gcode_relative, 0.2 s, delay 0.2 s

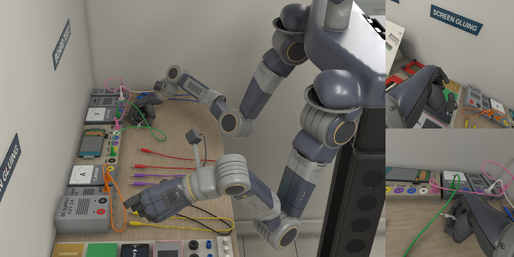R 560 -365 -5, 16 39 -90, 91 -42 -2, 0, tips 18 36 105, 19 57 106, 6 44 71, -10 40 63, -21 39 57. L 514 295 243, 50 -63 -59, -78 -62 0, 14, tips 17 -27 106, 17 -68 108, 6 -44 74, -10 -40 66, -21 -39 60. Base. Camera 430 1170 999, -3 -83 -55, -100 3 1

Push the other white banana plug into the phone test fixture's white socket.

T1 G91 G1 X-0.3 Y-0.2 Z8.4
T1 M100 (middle) 0.1 0.1 -2.9
T1 M100 (ring) 0.1 0.0 -1.8
T1 M100 (little) -0.3 0.1 -1.5
T2 G91 G1 X0.0 Y0.0 Z0.0 A0.0 B0.0 C0.0 S14.4
